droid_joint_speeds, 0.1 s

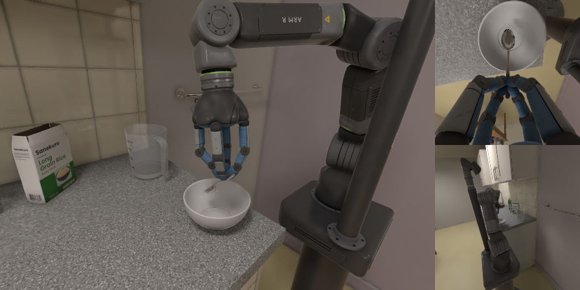R joints -98 18 -32 82 -159 -88 30, 110 468 1062, -21 0 -98, -79 -58 17, 5, tips 0 -11 146, 8 0 147, 0 10 148, -9 -1 147. Camera -141 730 1253, 68 -64 -36, -67 -74 6

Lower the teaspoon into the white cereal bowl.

[-0.05, -0.04, 0.00, 0.12, 0.02, 0.03, 0.18, 1.00, 0.000, 0.000, 0.000, 0.000, 0.000, 0.000, 0.000, 0.000, 0.000, 0.000, 0.000, 0.000]
